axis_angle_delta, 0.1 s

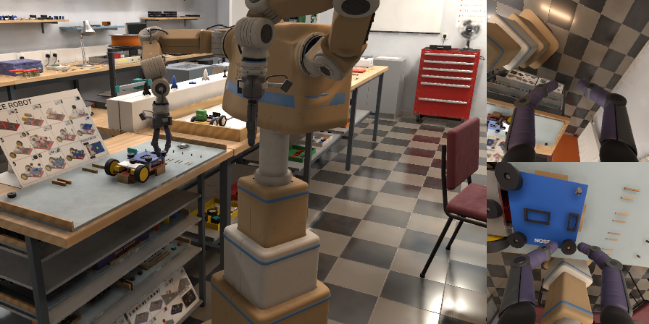R 253 -342 85, 0 -1 -100, -82 -57 0, 31, tips 0 -24 146, 0 23 146. L 308 307 301, 0 -1 -100, 63 78 0, 31, tips 0 24 146, 0 -23 147. Base. Camera 907 1163 588, -53 -79 -32, -83 55 2

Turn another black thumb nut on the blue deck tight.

right position: -0.2 0.0 0.0; rotation: 0.01 0.03 1.00 2.0; gripper: 3.2; thumb: 0.0 -0.1 -0.1; index: 0.0 0.0 0.0
left position: 0.0 0.0 0.0; gripper: 3.1; thumb: 0.0 0.0 0.0; index: 0.0 0.0 0.0
base: 0.0 0.0 0.0
